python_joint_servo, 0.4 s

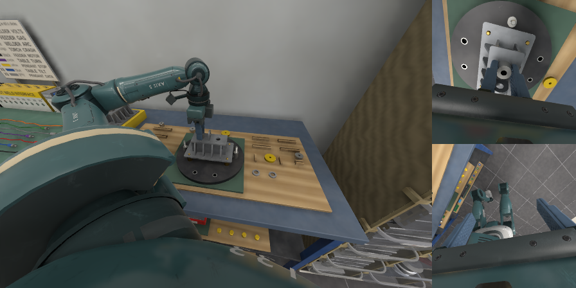R joints 124 46 -74 112 -49 115 -101, 303 -180 344, 0 0 -100, 0 -100 0, 110. L joints 90 93 -78 119 -84 102 -23, 322 424 131, -2 1 -100, 77 64 -1, 23. Torso joints 353. Base. Head 49 40. Camera 85 64 441, 50 58 -64, 76 -65 0
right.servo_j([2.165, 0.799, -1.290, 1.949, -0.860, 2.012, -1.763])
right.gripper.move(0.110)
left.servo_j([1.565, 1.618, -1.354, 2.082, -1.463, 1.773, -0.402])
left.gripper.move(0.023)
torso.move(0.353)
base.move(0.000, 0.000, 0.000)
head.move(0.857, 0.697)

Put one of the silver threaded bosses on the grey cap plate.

left.servo_j([1.560, 1.620, -1.358, 2.085, -1.467, 1.764, -0.403])
left.gripper.move(0.038)
